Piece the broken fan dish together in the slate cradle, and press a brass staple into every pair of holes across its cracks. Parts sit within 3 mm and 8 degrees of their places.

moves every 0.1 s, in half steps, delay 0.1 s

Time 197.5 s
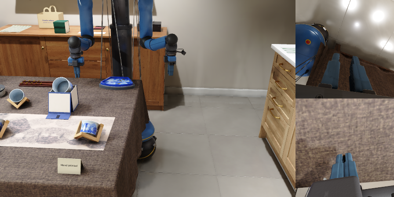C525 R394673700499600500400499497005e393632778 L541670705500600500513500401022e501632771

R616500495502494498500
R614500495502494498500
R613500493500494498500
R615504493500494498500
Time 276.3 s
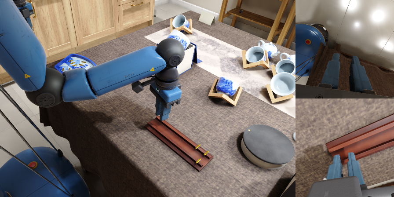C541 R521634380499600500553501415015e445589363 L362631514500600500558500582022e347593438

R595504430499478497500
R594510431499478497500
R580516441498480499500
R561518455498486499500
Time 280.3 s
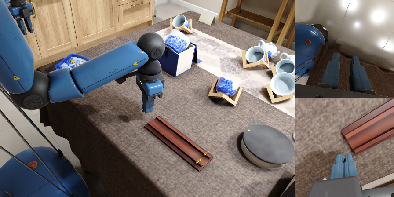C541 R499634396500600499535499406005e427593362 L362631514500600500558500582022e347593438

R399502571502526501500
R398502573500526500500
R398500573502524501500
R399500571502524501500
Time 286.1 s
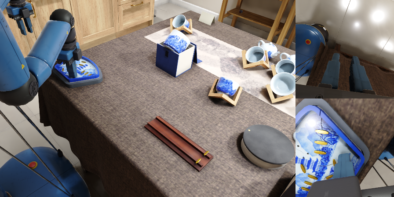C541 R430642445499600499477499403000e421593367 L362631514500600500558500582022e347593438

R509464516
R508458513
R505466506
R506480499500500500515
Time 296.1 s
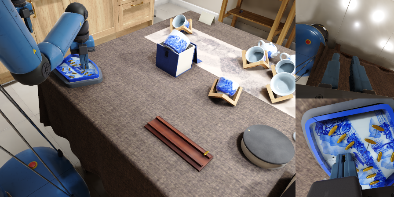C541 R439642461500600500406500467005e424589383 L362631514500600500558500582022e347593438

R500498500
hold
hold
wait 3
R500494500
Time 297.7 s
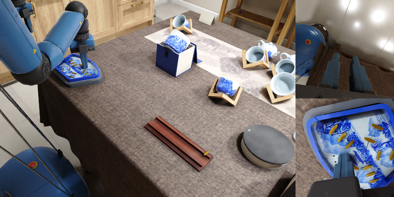C541 R439642462500600500406500467000e424589383 L362631514500600500558500582022e347593438

R501524498
R500530500
R501532498
hold
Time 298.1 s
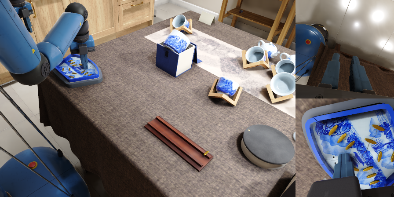C541 R439642461500600501406501467000e424589383 L361631513500600500558499582022e347593438

hold
R499522497
R499512497
R498498499
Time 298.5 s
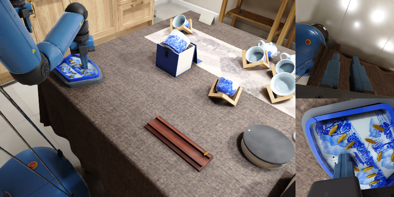C541 R439642461500600501406500467000e424589383 L361631513500600500558500582022e347593438

R497480498
R497462498
R496456495
R498466496
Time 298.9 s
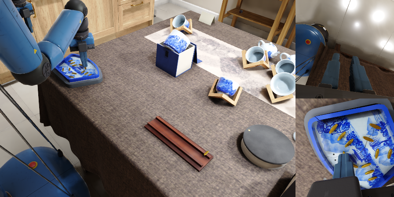C541 R438637461500600500406500467000e424589383 L362631514500600500558500582022e347593438

R502480497500500500515
R523492482500506500500
R543500459498514499500
R561504440500518500500
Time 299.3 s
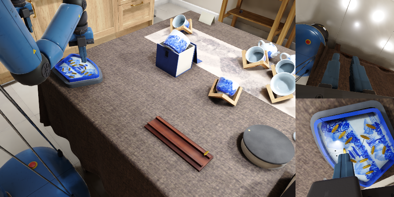C541 R440633459500600500405500469000e424590382 L362631514500600500558500582022e347593438

R576504426500522500500
R580504419500524500500
R580504419500524500500
R581502422498524499500
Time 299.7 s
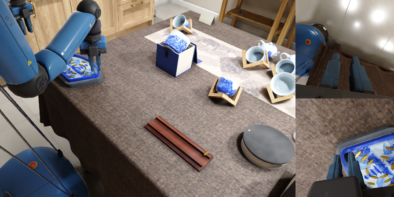C541 R456634444500600501401500485015e425592372 L362631514500600500558500582022e347593438

R581500422498524499500
R580500419498524499500
R582500421498526499500
R582500421498526499500
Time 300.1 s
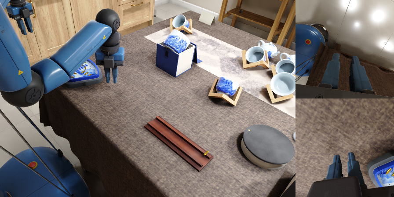C541 R473634426499600501400499503015e425592365 L362631514500600500558500582022e347593438

R582500421498524499500
R582500421498524499500
R582500421498524499500
R582500421498524499500
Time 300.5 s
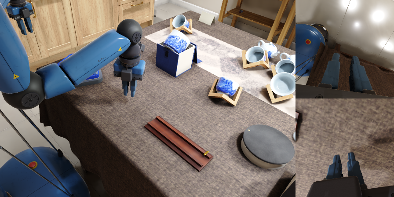C541 R493634406499600500403499525015e429592364 L362631514500600500558500582022e347593438

R584500422499524497500
R582500421498524499500
R582498421498524499500
R585498420498524499500
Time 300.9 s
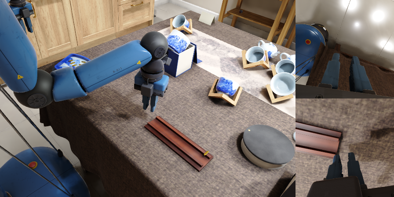C541 R511634389499600500409499542015e438591364 L362631514500600500558500582022e347593438

R585500420498526499500
R584500422498526499500
R584500422498524499500
R585504420499524497500
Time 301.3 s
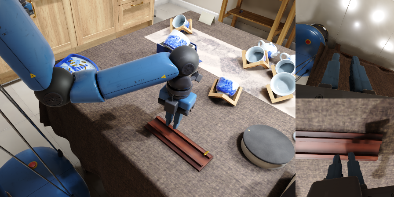C541 R526634373499600500418499557015e448588362 L362631514500600500558500582022e347593438

R580510424499524497500
R567516435500520500500
R553518449500514500500
R529510472498508499500
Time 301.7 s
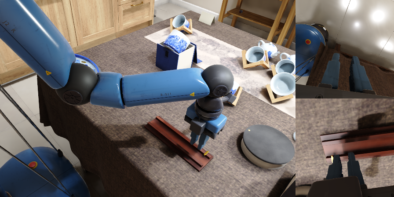C541 R543637357499600501429499570015e463582357 L362631514500600500558500582022e347593438

R510502492
hold
hold
hold
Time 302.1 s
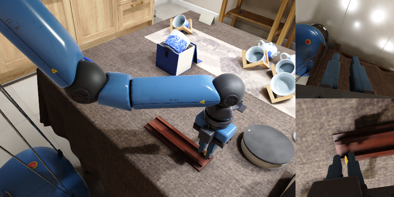C541 R547638353500600500431500572015e467580356 L362631514500600500558500582022e347593438

hold
R500512500
R499522502
R499520502
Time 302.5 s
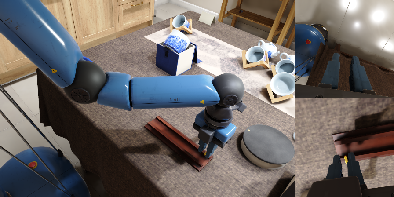C541 R547640353500600500431500572015e467580356 L362631514500600500558500582022e347593438

R500514500
R500508500
hold
hold
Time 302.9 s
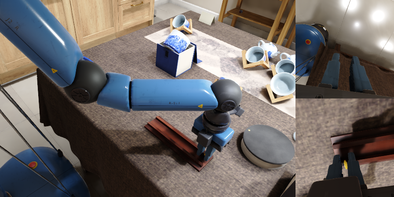C541 R547643353500600500431500572015e467580356 L362631514500600500558500582022e347593438

R500500500500500500485
hold
hold
hold
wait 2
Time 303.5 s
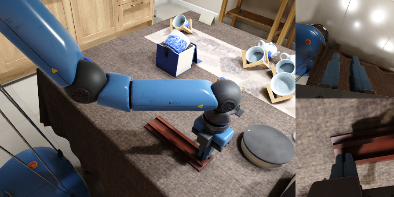C541 R547643353500600500431500572005e467580356 L362631514500600500558500582022e347593438

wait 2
R500484500
R498468503
R478462521500494500500
R456464542500486500500
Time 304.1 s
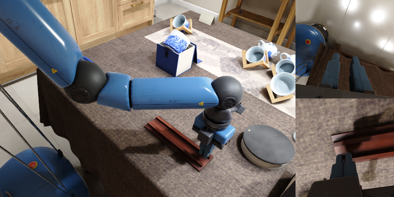C541 R546638354500600500431500572005e465581357 L362631514500600500558500582022e347593438

R436478565500478500500
R424492578502474501500
R417500584502474501500
R416502586500474500500
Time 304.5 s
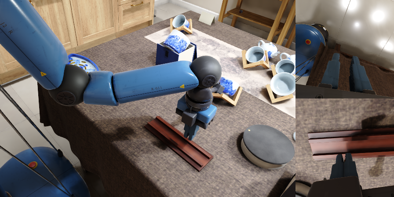C541 R532634369501600500420500560005e451587362 L362631514500600500558500582022e347593438

R417502584499474502500
R416500583501474503500
R417500584502472501500
R417502584502472501500
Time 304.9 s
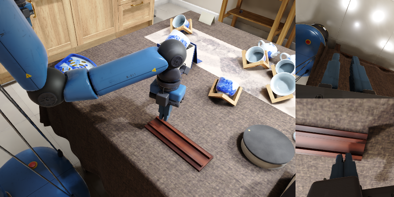C541 R513634387500600499409501542005e437591364 L362631514500600500558500582022e347593438

R417500584502474501500
R417500584502474501500
R417502584502474501500
R419502585502472501500
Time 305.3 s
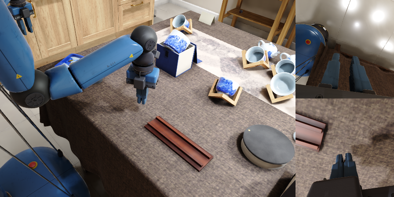C541 R496634406501600500403501523005e428592364 L362631514500600500558500582022e347593438

R416500586500472500500
R416500586500474500500
R416500586501474503500
R419500585501474503500
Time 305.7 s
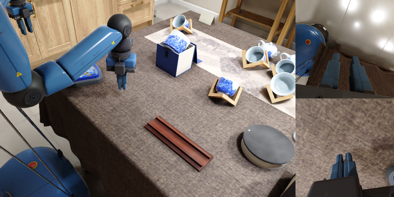C541 R477634424501600499400501503005e426592366 L362631514500600500558500582022e347593438

R419500585502474501500
R418502587502472501500
R418504587502472501500
R420508583502474501500
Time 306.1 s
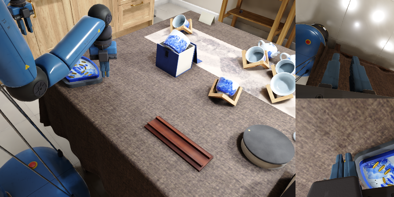C541 R459635443501600499402500482005e426591373 L362631514500600500558500582022e347593438

R431512571502478501500
R447512556502484501500
R471508531502492501500
hold
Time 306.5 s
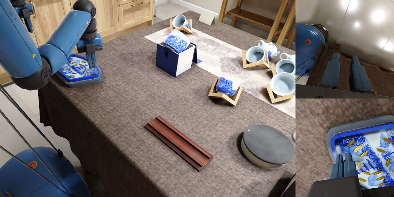C541 R446637457500600500405500468005e425590381 L362631514500600500558500582022e347593438

hold
R500500500
hold
hold
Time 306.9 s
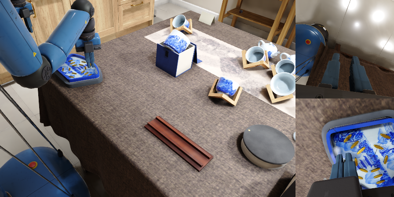C541 R446637457500600500405500468005e425590381 L362631514500600500558500582022e347593438

hold
R496500512500498500500
R492502521
R494508515
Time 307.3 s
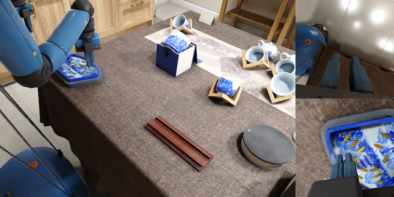C541 R445637459500600500406500467005e426589383 L362631514500600500558500582022e347593438

R498512506
R500514500
R498514499
R499514497
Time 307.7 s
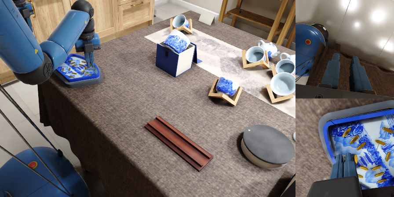C541 R445640461500600500406500467005e426589383 L362631514500600500558500582022e347593438

R501510498
R500504500
hold
R500500500
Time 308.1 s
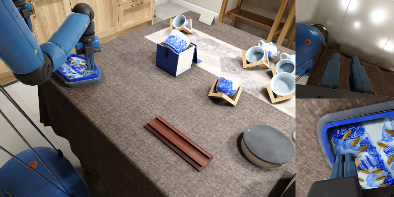C541 R445642460500600500406500467005e426589383 L362631514500600500558500582022e347593438

R500500500
hold
hold
R500500500500500500510
R500500500500500500504
hold
R500498500
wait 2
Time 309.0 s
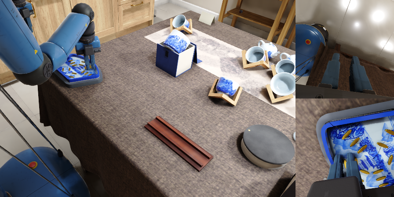C541 R444642460500600500406500467008e426589383 L362631514500600500558500582022e347593438

hold
hold
hold
R498492499
R498488499500500500492
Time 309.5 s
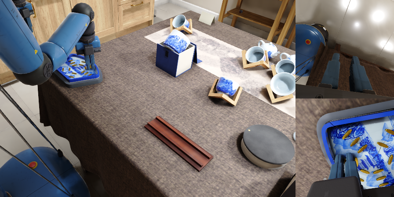C541 R445641460500600500406500467008e426589383 L362631514500600500558500582022e347593438

R498492499
hold
hold
hold
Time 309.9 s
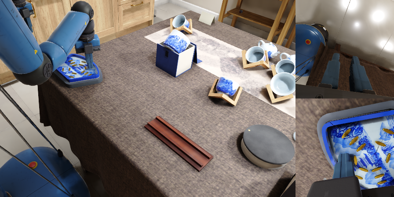C541 R444640460500600500406500467000e425589383 L362631514500600500558500582022e347593438

R497502501
R494508501
R494516501
R497522501
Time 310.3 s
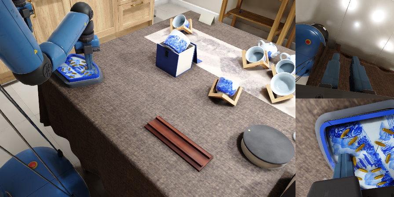C541 R444642461500600500406500467000e425589383 L362631514500600500558500582022e347593438

R500524500
R500530500
R500532500
hold
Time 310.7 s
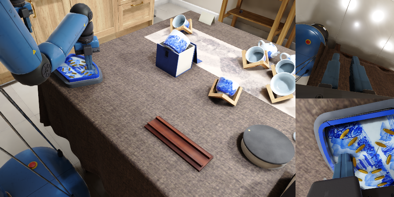C541 R444642461501600502406501467000e425589383 L361631513500600500558499582022e347593438

hold
R500522500
R498512499
R495496497
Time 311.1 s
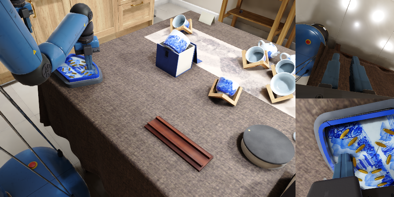C541 R444642461500600501406501467000e425589383 L361631513500600500558500582022e347593438

R490480493
R487464491
R485456490
R490466493
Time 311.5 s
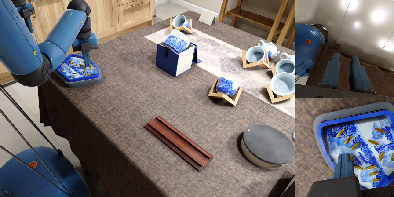C541 R441636459500600500406500467000e424590382 L362631514500600500558500582022e347593438

R494478501500500500540
R481484524499500502540
R462486547499500502540
R446484567498500499540
